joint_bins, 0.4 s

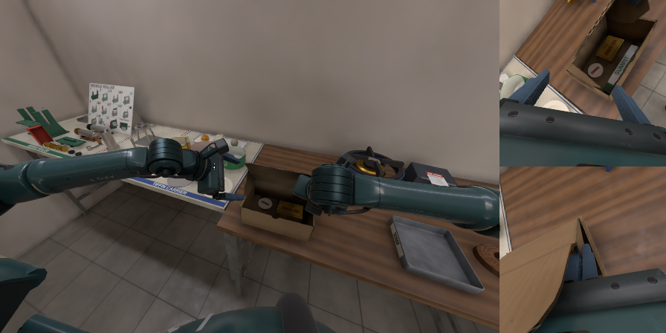R joints 84 30 -88 122 -134 98 107, 466 -87 140, 62 -10 -77, -28 -95 -11, 2. L joints 78 65 -80 129 -116 46 -11, 466 134 172, 56 -53 -64, -83 -29 -48, 104. Torso joints 348. Base. Head 13 37. Camera 114 19 491, 78 18 -60, 22 -98 0

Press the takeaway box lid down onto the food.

128 128 128 128 128 128 128 11 129 128 123 110 178 110 28 240 128 128 128 128 128 128
